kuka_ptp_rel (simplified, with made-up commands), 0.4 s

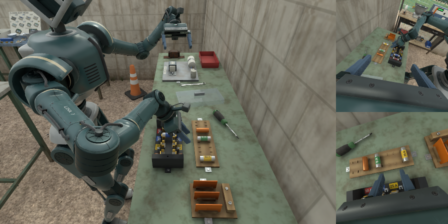R joints 84 47 -101 121 -137 73 85, 486 -162 88, 57 0 -82, 0 -100 0, 42. L joints 50 45 -11 102 -71 93 -33, 453 193 330, 12 -86 -50, -99 -15 3, 110. Torso joints 453. Camera 437 -706 623, -3 80 -61, 100 3 -2

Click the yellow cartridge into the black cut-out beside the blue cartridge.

R: PTP_REL {A1 -0.33, A2 2.08, A3 0.42, A4 -12.00, A5 4.25, A6 -9.25, A7 -11.47}
L: PTP_REL {A1 0.11, A2 0.00, A3 -0.02, A4 -0.02, A5 0.03, A6 0.03, A7 0.07}
